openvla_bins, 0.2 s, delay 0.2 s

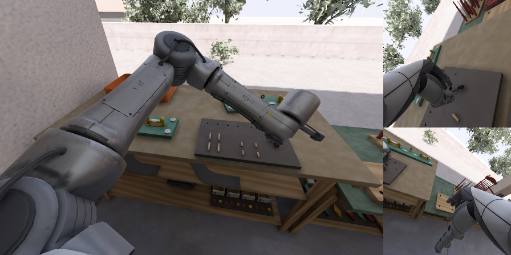R 612 123 205, 0 78 63, 49 -54 68, 104, tips 9 -10 133, 25 112 135, 7 113 135, -11 113 131. L 332 34 600, -14 62 77, -71 48 -52, 20, tips 16 -33 135, 26 -68 135, 7 -68 136, -11 -44 71. Base. Head 29 39. Camera 480, 0 -78 -63

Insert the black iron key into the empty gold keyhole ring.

128 128 128 128 128 128 255 128 128 128 128 128 128 128 128 128 128 128 128 127 128 128 133 142 147 49 128 128 128 128 128 128 128 128 128 128 128 128 128 128 128 128 128
